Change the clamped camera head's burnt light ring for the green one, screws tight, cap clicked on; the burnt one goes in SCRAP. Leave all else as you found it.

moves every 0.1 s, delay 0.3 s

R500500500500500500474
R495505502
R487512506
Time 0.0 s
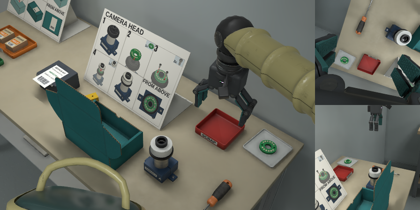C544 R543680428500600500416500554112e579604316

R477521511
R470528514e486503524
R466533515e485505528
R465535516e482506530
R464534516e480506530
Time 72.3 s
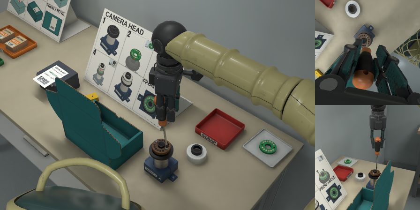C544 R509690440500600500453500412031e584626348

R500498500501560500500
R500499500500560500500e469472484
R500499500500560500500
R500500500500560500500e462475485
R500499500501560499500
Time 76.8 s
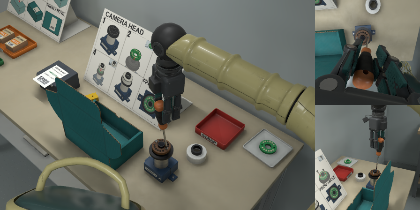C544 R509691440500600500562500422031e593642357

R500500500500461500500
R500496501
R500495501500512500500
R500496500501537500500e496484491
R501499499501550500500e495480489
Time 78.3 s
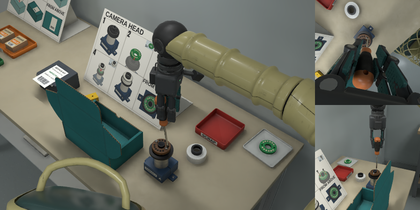C544 R510690440500600500451500413031e584626348

R500498499500560499500e473473484
R499499499501560499500
R500499500501560500500e465472483
R499499499501559500500
R500499499500559500500e459476485
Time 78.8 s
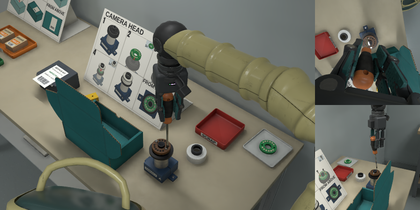C544 R510690440500600500400500505031e569611339

R500499500500560500500e457479486
R500499501500560499500
R499499500501558499500e451483488
R499498500501548499500
R500499500501536500500
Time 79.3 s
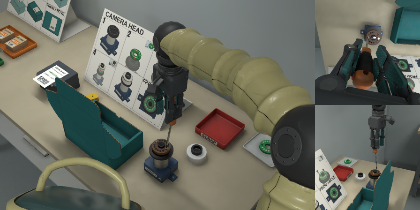C544 R509690440499600500461500592031e546598331

R501499500500520500500
hold
hold
R500500500
R499501500
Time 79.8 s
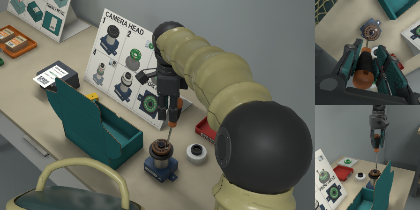C544 R509689440500600500515500599031e532594328

R499505500
R499509500
hold
R500503500
hold
hold
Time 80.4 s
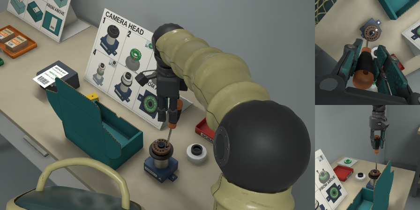C544 R509691440500600500515500599031e531594329

R500503500500476500500e525506505
R500504500500452500500
R501504500499443501500e554516512
R501503500498442502500e555520515
R500503499498441501500
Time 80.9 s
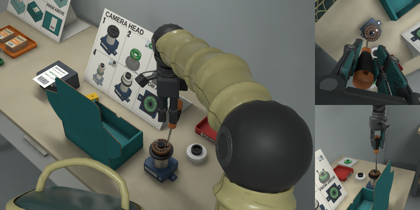C544 R509691440502600501492499600031e540596330

R500503499498442501500e548526517
R500503499497442501500
R500504500497442501500e542530520
R500504499497441501500e539531520
R500504499498441501500e535532519
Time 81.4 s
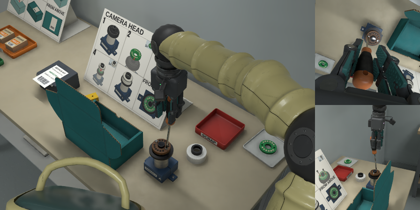C544 R509691440501600502409500541031e564607337

R501504500498442501500e531532519
R500504500498442500500e528532520
R500504500498442500500e525532520
R500504500498442500500e522532518
R500504500498442501500e519532518
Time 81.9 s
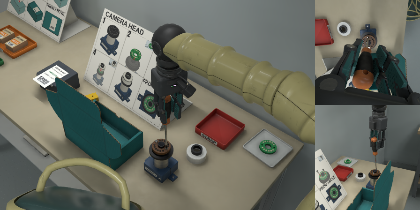C544 R509691440500600501415501448031e579619344

R499504500498442501500e517531517
R499504500498443500500e515530517
R499504499498444500500e513529516
R500504499499445500500e511527515
R500504499499444500500e510527514
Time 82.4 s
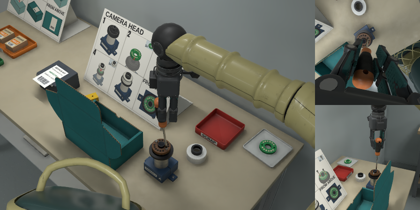C544 R509691440500600501516501401031e591637354

R500504500499445500500e508526514
R500503500499446500500e507526513
R500500500500461500500
R500496500
R500495501500512500500
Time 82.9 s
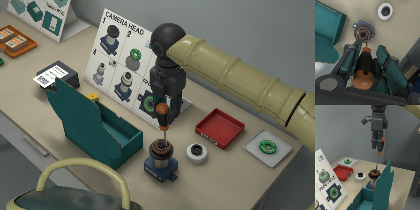C544 R509691440500600500593499462031e595650361

R500496501501537500500e496484492
R500498500501550500500e495480489
R502499500500554500500e493477488
R501499499500555500500e491476487
R500499499500556500500
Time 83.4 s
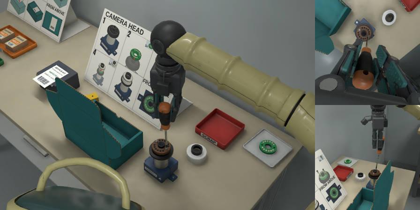C544 R509690440500600500588500452031e594646359

R501499500500557500500e488474486
R501498500500557499500
R501500500500556499500e485473486
R500499499501556499500
R500499499501557500500e482474484
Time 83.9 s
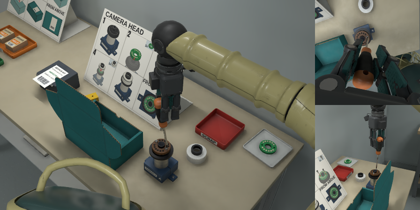C544 R509690440500600499502499400031e588632351

R500499499501559500500
R501499500500559500500e475473484
R500498499500560500500
R499499499500560500500e469473484
R500499499501560499500
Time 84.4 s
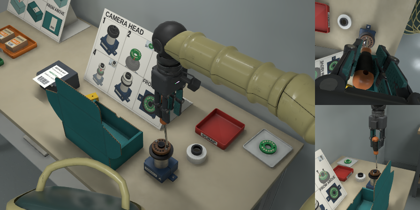C544 R509690440500600500413500451031e576617343

R500499500501560499500e462474485
R499498500500560500500
R500499500500560500500e456478486
R500499500501560500500
R499499500501557499500e452483488
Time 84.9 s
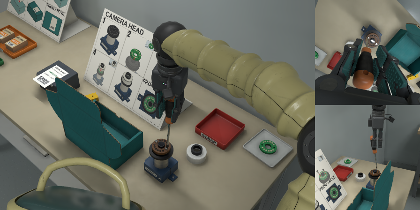C544 R509689439500600500418500557031e557603334

R499499500501548499500
R500500501500536500500
R501499500500519500500
R501499500500507500500
hold
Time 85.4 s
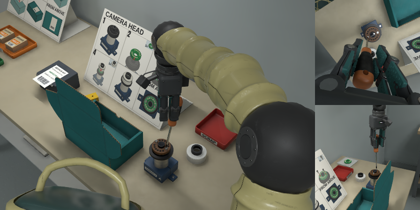C544 R509690440500600501504499600031e534595329

hold
R499505500
R500509500
R500507500
hold
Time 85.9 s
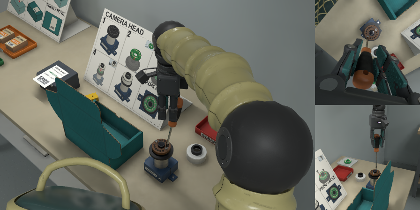C544 R509689440500600500515500599031e532594329

hold
R500503500500475500500e525506505
R500504500499451500500
R502504500499442501500e555517513
R501503499498441501500e557521515
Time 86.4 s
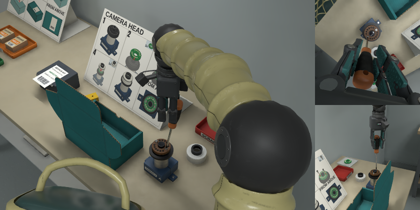C544 R509691440500600501511499599031e535595329

R500503499498440501500
R500503499498440501500
R500504499497440501500e545529519
R500504499497441501500e543532521
R501504500497441501500e538533521
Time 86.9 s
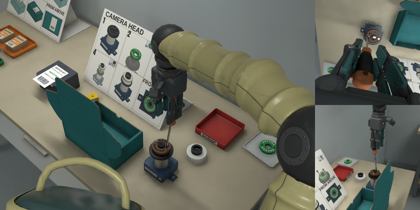C544 R509691440501600502418499557031e561605335

R501504500498440500500e533533520
R500504500498440500500e530532520
R500504500498441500500e526532520
R500504500498442500500e523532519
R500504500498442500500e521532519
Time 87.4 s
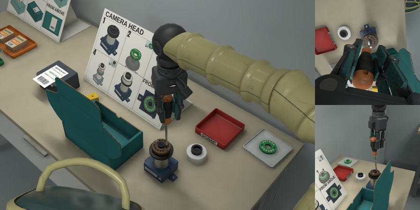C544 R509691440500600502412501453031e580620344

R500504500498443500500e518530518
R499504500498444500500e515529517
R499504500498443500500e514530517
R499504500498444500500e512529516
R500504499498460500500e508521511
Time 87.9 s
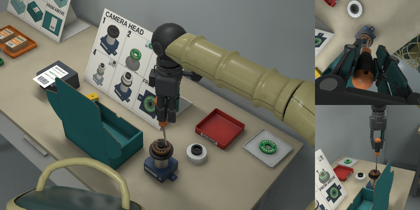C544 R509691440501600501499501400031e590635353

R500504499499482500500
hold
hold
R500504500499478500500
R500504500499457500500e507521511
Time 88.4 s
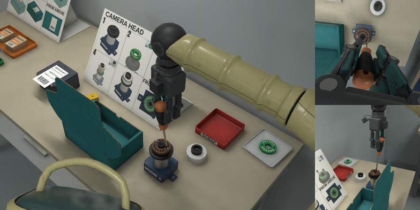C544 R509691440500600501561501421031e593643357

R500504500499449500500e508526514
R500503500499451500500e507524512
R500499500499468500500
R500496500500492500500
R500495500500521500500
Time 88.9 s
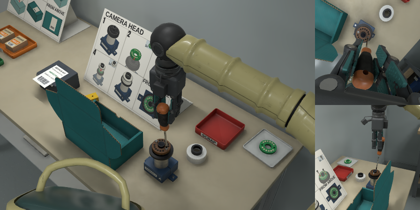C544 R509691440500600500591500460031e595649360

R501496500500543500500e495482491
R501498500500552500500e494480490
R501500501500553500500
R501499500500555500500e491475487
R500499499500556499500
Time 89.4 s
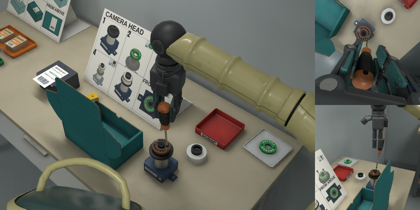C544 R509690440500600500584500446031e594645358

R501500500500557499500e488474486
R501499500501557500500
R501499500501557500500e486474485
R501498499500556500500
R500499499500557499500e480473485
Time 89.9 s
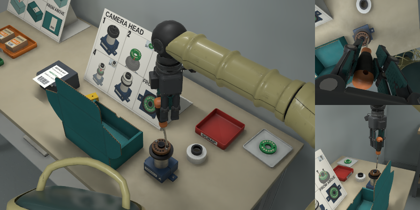C544 R509690440500600499496499400031e587631351

R500499499500559499500
R500499499501559500500e474472483
R500499499501560500500
R500499499500560500500e468473483
R500498500500560500500e466475485
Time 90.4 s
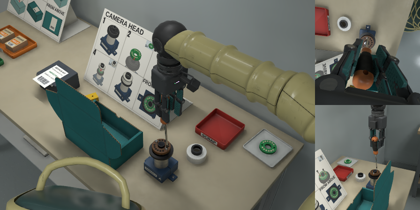C544 R509690440500600499410500456031e576616342

R500499500500560499500
R500499499501560499500e457475484
R498499499501560499500
R499499500501560500500e453480487
R500499501501555500500
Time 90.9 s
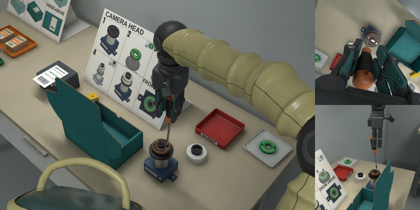C544 R509690440500600500422500562031e556602334

R500499501500545500500
R500499500500531500500e472494495
R500499500500515499500
hold
hold
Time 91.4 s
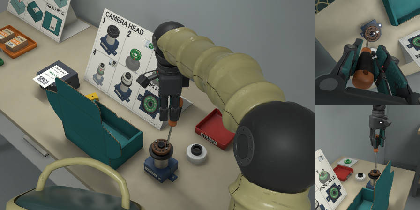C544 R509689440499600500508500600031e534595329

hold
R499501500500500500500
R499503500
R499506500
R499507500
hold
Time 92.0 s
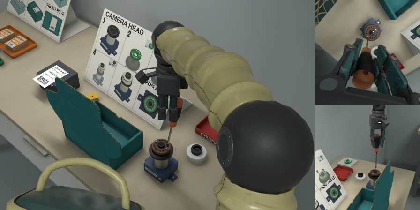C544 R509689440500600500515500599031e533594329

R500503500
hold
hold
R500503500500476500500e525506505
R501504500500452500500
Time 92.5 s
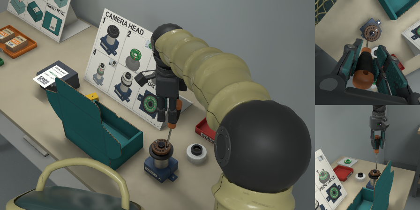C544 R508691440500600500515500599031e532595329

R503504500499443501500e554517512
R502503500499443502500e554520514
R500503500498442501500
R500503500498441500500e546526518
R500503499498442500500
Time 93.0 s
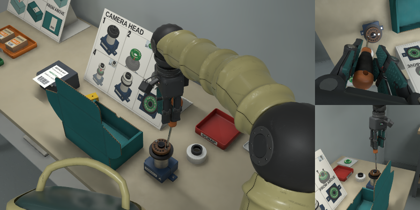C544 R509691440501600501452499588031e552600333

R501503499498442501500e540529519
R500503500497441500500
R500503500497442500500e532531521
R500503500498442500500
R500503500498442500500e526532519
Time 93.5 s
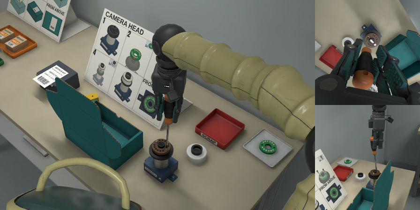C544 R509691440500600502400500498031e573613340

R500503500498442500500
R499503500498442500500e521531518
R499503500499442500500
R499503500499442500500e517530517
R499503499499442500500
